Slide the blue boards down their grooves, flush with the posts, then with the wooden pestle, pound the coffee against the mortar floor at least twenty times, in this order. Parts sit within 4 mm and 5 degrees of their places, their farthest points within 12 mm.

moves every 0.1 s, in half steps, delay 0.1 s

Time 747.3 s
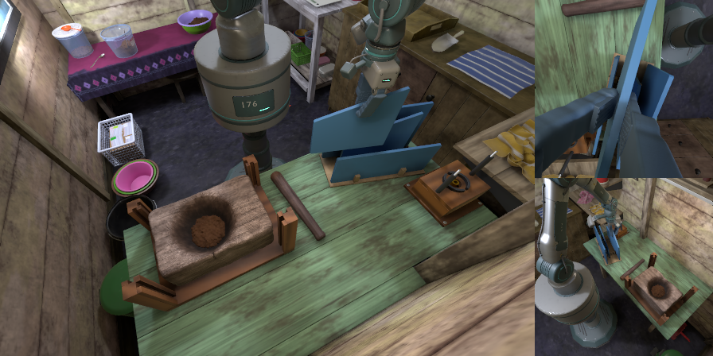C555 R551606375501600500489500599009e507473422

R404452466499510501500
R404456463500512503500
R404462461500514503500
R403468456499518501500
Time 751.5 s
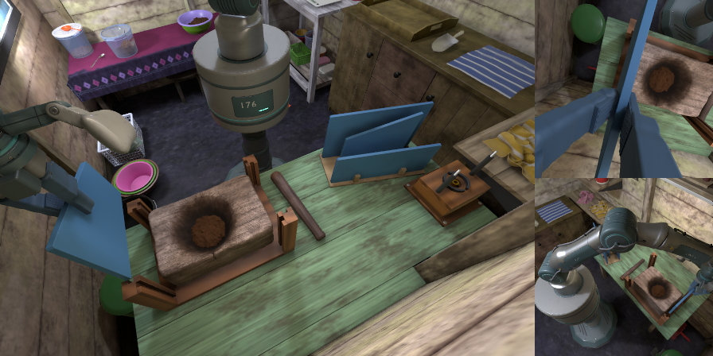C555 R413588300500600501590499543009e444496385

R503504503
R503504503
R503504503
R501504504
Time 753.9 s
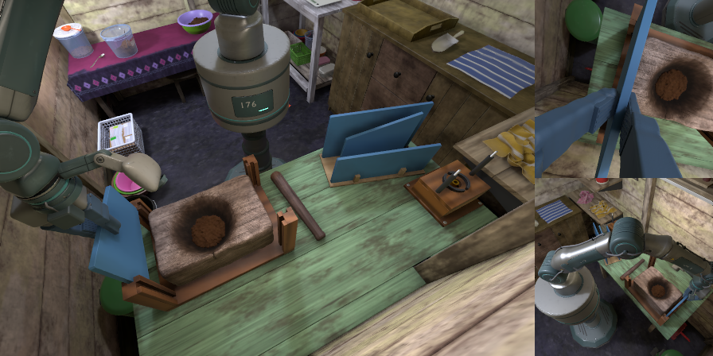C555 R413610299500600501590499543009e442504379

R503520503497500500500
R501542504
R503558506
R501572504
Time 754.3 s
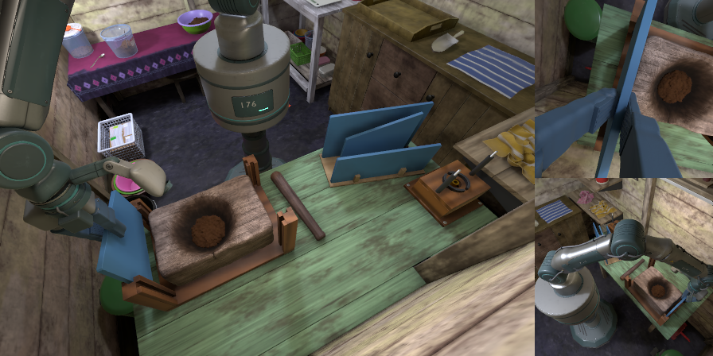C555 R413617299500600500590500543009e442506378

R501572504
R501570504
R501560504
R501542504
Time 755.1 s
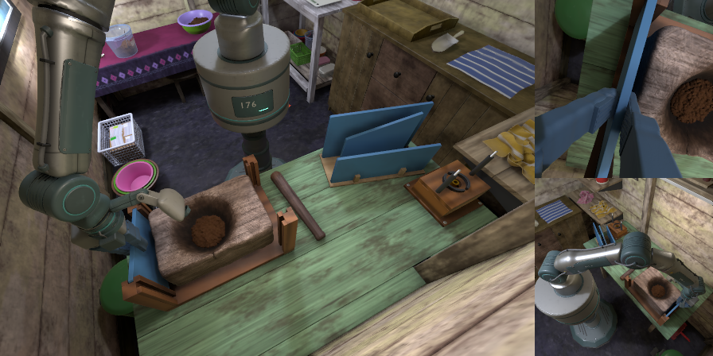C555 R413640299500600500590500543009e440518371

hold
R501498504
hold
R501500504500500500511
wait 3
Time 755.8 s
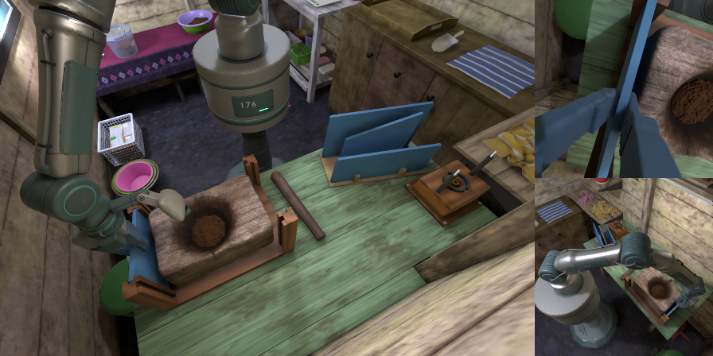C555 R413640299500600500590500543010e439519371

hold
hold
R507484505500500500508
R510470505
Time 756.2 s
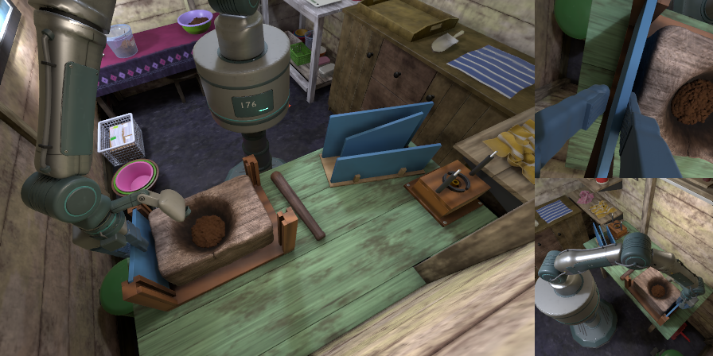C555 R413640299500600500590500543025e439519371

R507446505
R505430506
R514440509500498500500
R528460512500496500500
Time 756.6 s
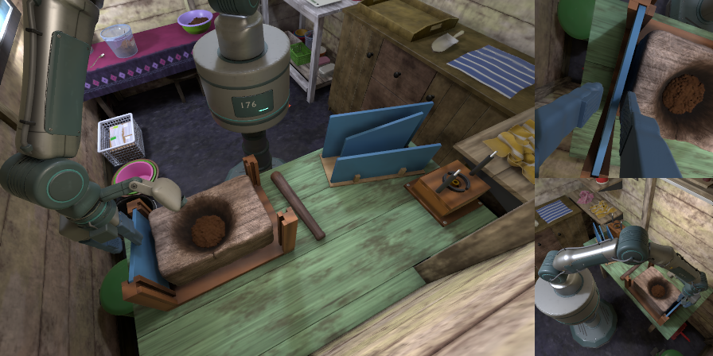C555 R415629300500600500590500543028e441512374

R554480524500494500500
R576490536500490500500
R593494545500488500500
R600492547500488500500
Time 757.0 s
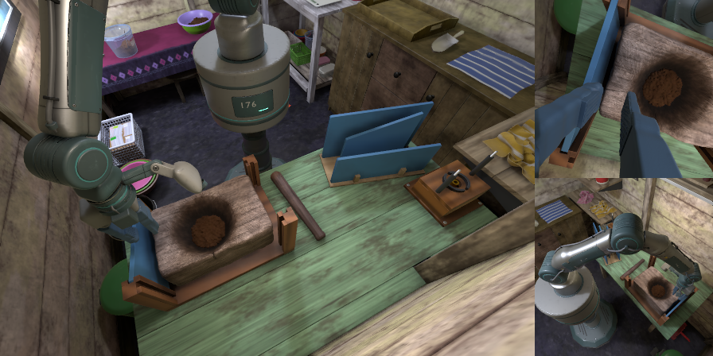C555 R428625306500600500588500548028e447504378

R601492548501488499500
R601494548501488499500
R601494548501488499500
R601494548501488499500
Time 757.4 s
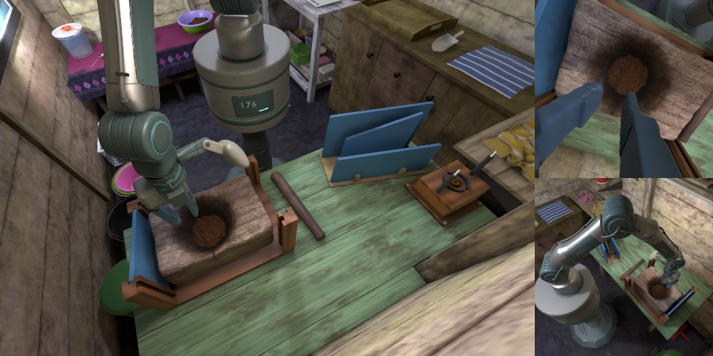C555 R452625317500600500582500557028e461493383

R601494548499488499500
R601494548499488499500
R601494548501488499500
R603494547501486499500
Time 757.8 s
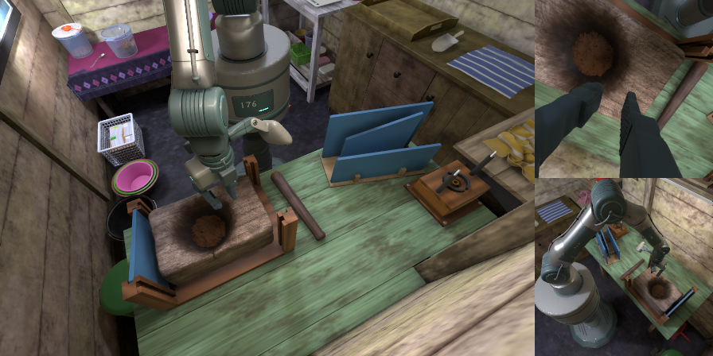C555 R472624326500600499577501564028e470488387

R601494545501486499500
R600496547501486499500
R600498547501484499500
R600498547500482497500
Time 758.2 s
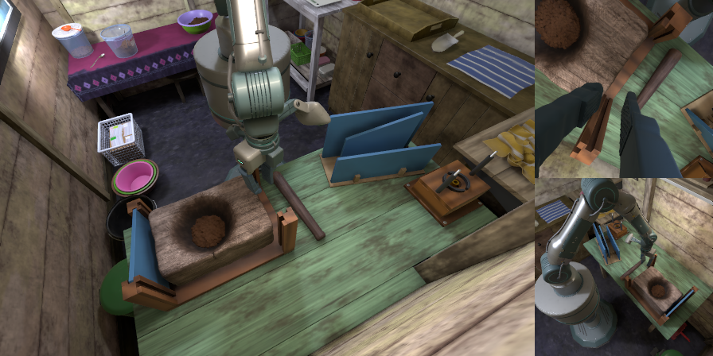C555 R494624336499600500570500571028e482484392

R600500547500480497500
R601502545501478499500
R601504545501476499500
R600506544500476497500
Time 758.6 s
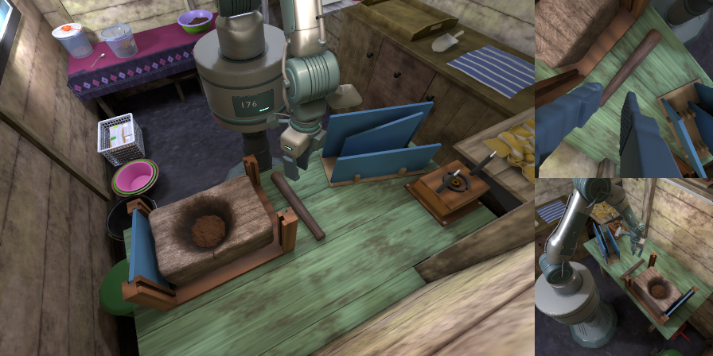C555 R516624346499600500558500582028e494483397

R599508545500474497500
R599508545501472499500
R600510544501470499500
R600512544500468497500
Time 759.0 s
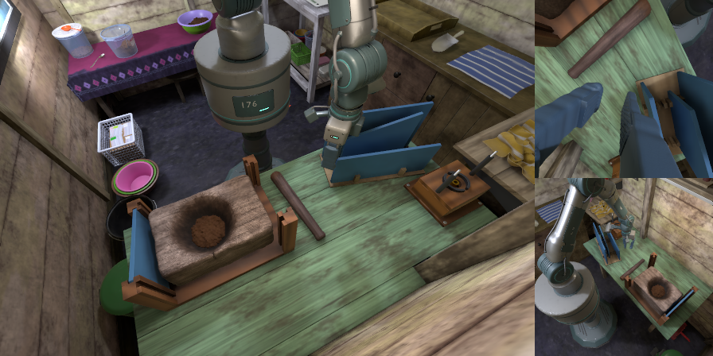C555 R538626355499600500540500592028e507484401

R599512542500466497500
R597512544500466497500
R599512542500466497500
R597514544501466499500
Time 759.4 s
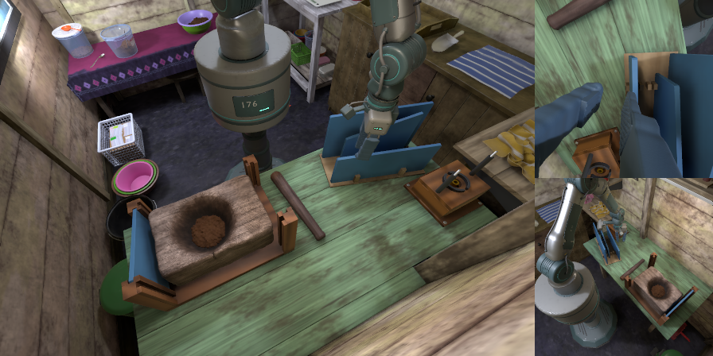C555 R560630365500600500516500599028e519488406

R596514542501466499500
R590514539500468497500
R571516533500476497500
R547518522500484497500
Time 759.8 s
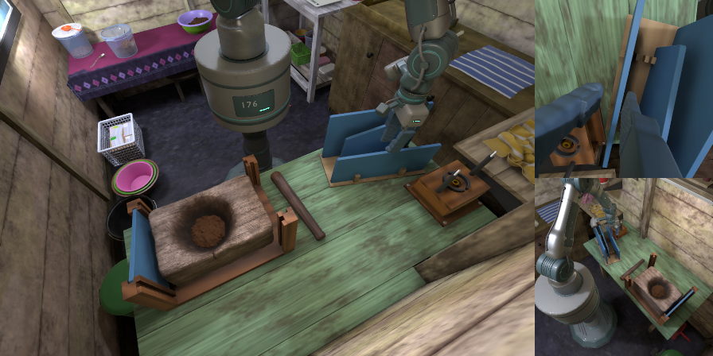C555 R581633374500600500491500600028e532495410

R524522511501492499500
R506522503
R499514501499500499500
hold
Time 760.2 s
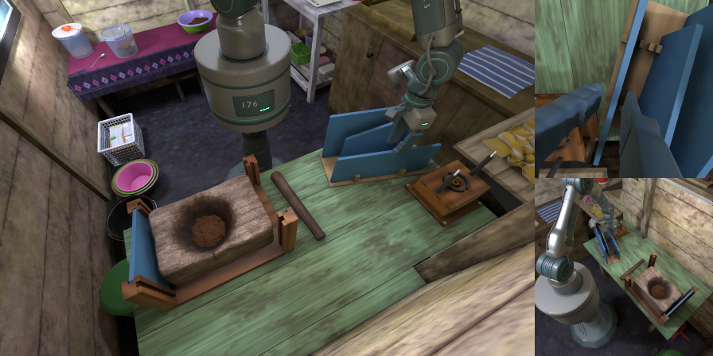C555 R586638376500600501486499599028e537500411

hold
hold
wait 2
R494498500
R493498498
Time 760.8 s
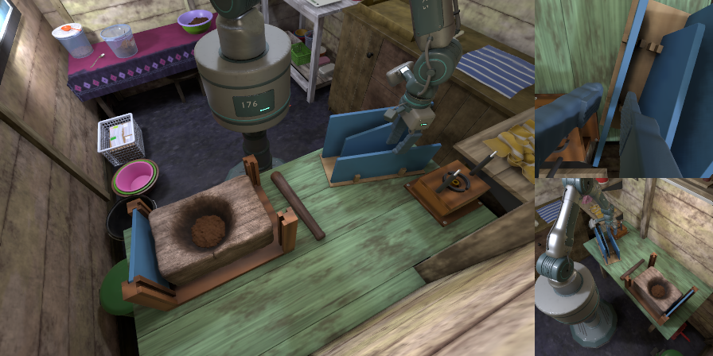C555 R586639376500600500486500599028e537500411

hold
hold
R497502503
R497510503
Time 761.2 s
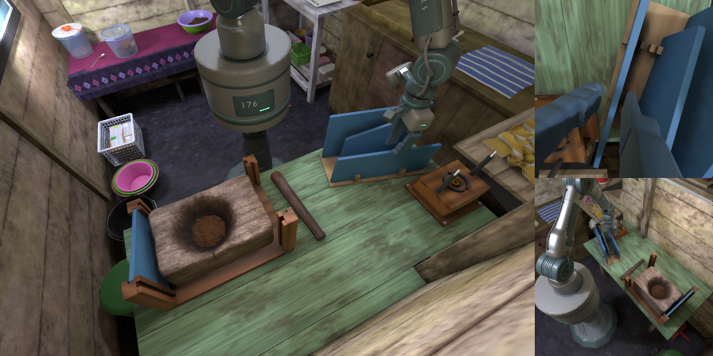C555 R585639375500600500486500599028e537500410

R497524500
R499532499
R497536497
R497536497
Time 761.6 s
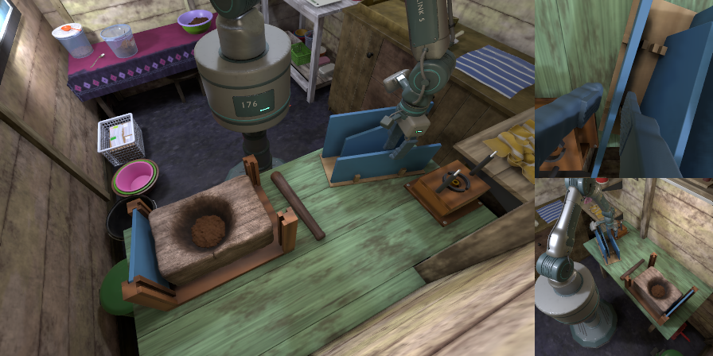C555 R585645375500600500486500599028e539503409

R497526497
R499514499
R499504501
hold
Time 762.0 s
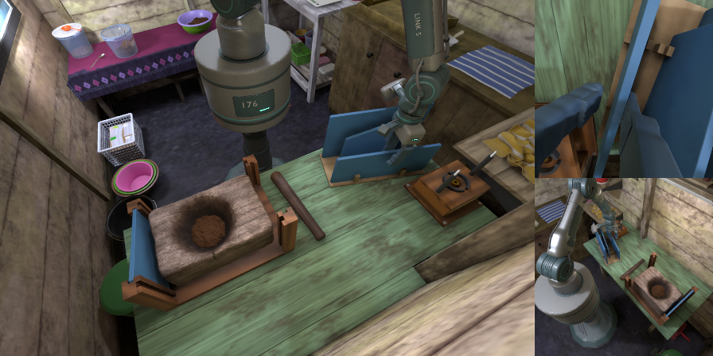C555 R585650374500600500486500599028e541508407

hold
R497498500500500500472
hold
hold
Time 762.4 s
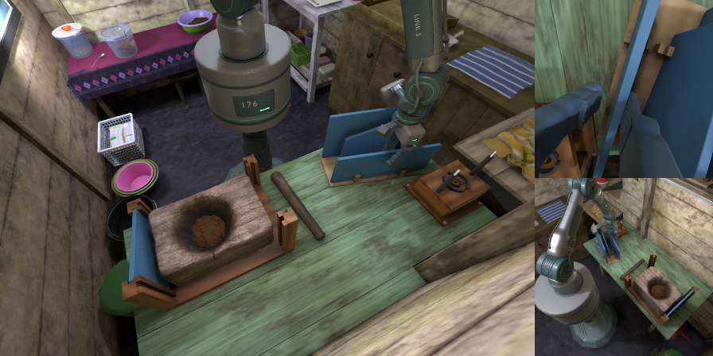C555 R585651374500600500486500599022e541508407

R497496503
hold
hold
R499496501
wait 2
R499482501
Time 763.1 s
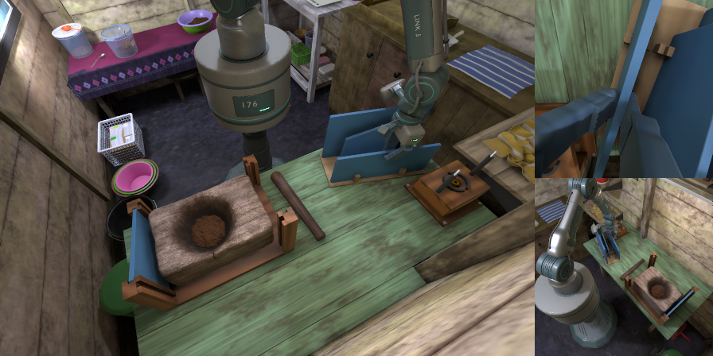C555 R585651374500600500486500599009e541508407

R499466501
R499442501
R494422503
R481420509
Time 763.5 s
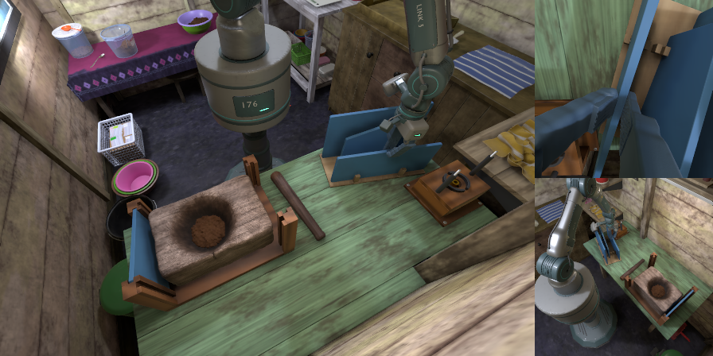C555 R586644374500600500486500599010e539504408

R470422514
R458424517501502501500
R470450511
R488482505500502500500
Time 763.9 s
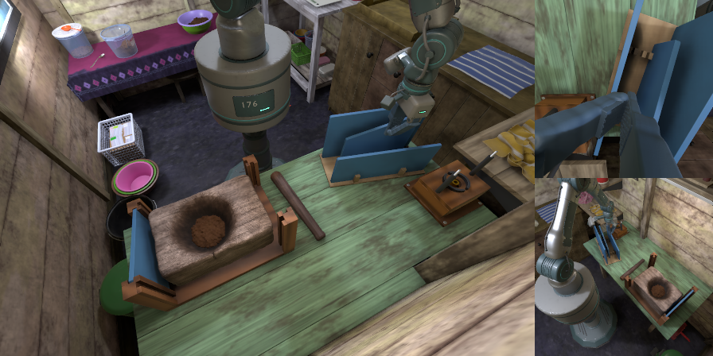C555 R580627377500600500486500599000e530491414

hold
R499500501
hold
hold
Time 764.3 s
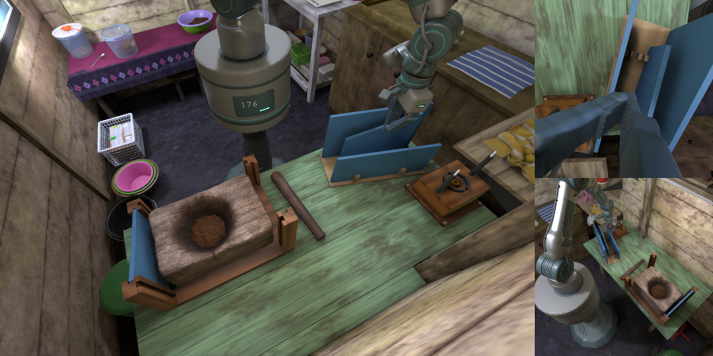C555 R579626377500600500487500599000e529489415

R503506500500500500528
R511518498
R520528495500498500500
R524534494
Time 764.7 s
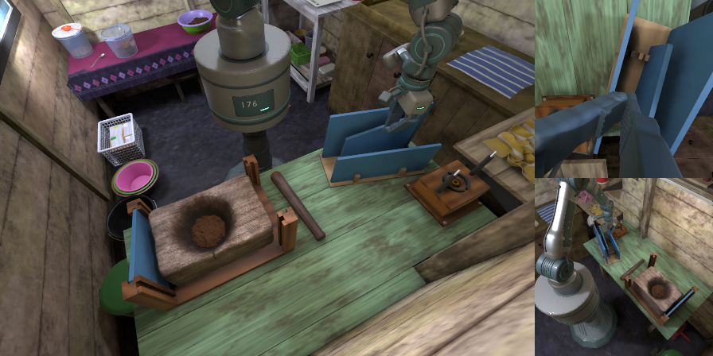C555 R580627377500600500487500599005e530491414

R521532497
R516528499
R506526500
R499524501
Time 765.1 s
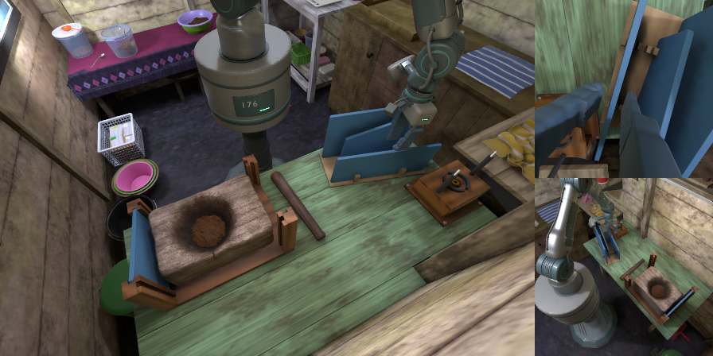C555 R585635376500600500486500599028e536498411

R499512501
hold
hold
hold
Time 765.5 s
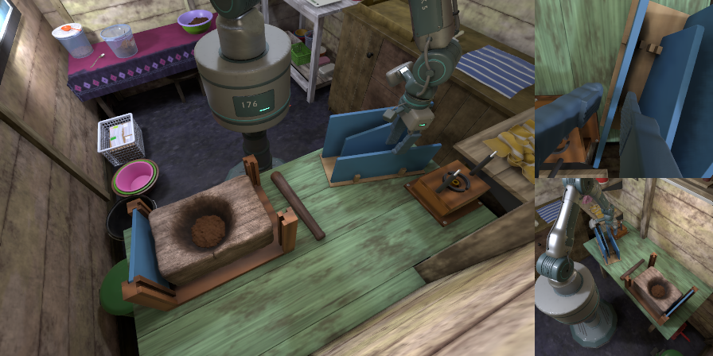C555 R585639376500600500486500599028e537500411

R497504503
R497512500
R497524500
R499532499
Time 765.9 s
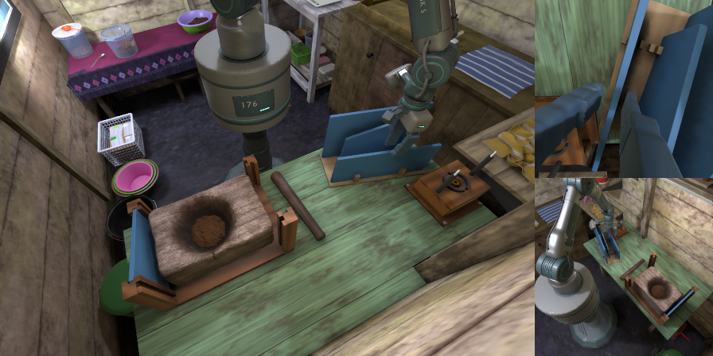C555 R585641375500600500486500599028e538501410

R499536499
R497534497
R497526497
R497516500
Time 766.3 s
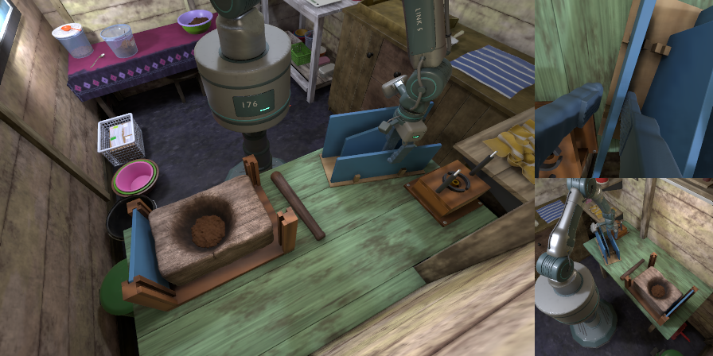C555 R585649375500600500486500599028e540506408

hold
hold
R499496501501498499472
hold
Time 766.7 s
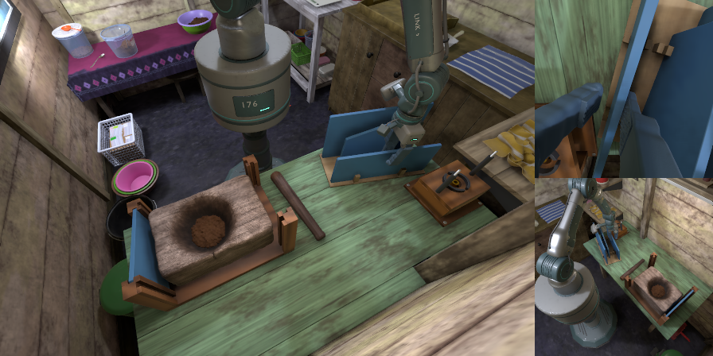C555 R585651375500600500486500599028e541508407

R497498500500500500500
hold
hold
hold
